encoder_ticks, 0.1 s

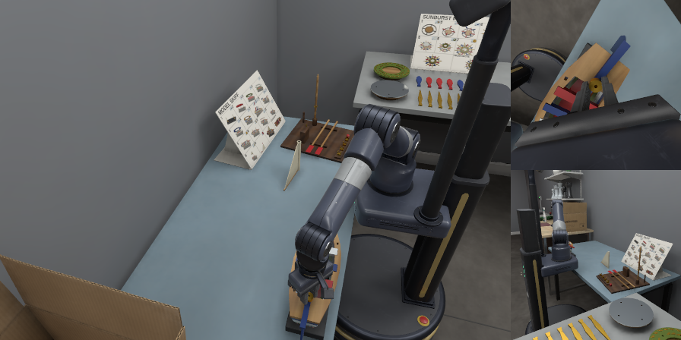R joints -69 56 54 0 70 108, 275 553 892, 0 0 -100, 64 77 0, 24. Torso joints 478. Base. Camera 234 1110 1788, 23 -74 -64, -97 -26 -4
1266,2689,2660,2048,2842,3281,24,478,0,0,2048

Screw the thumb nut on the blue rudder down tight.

1266,2689,2659,2048,2843,3596,0,478,0,0,2048
